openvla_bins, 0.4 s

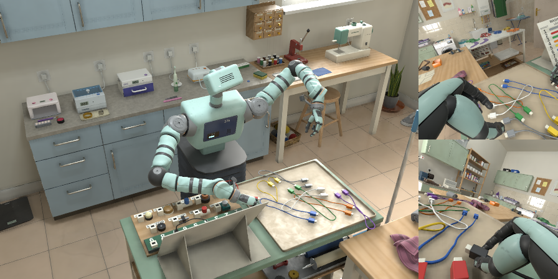R 224 309 1870, 59 57 58, 69 3 -72, 4, tips 13 27 104, 13 50 106, 5 37 58. L 482 -33 1985, -44 84 31, -40 -50 77, 15, tips 12 -20 104, 13 -59 105, 6 -36 62. Base. Camera 1320, -2 -84 -55

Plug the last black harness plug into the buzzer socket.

128 114 120 128 128 128 0 128 128 128 128 127 127 128 128 128 128 128 128 128 128 128 48 128 128 128 128 128 128 128 128 128 128 128 128
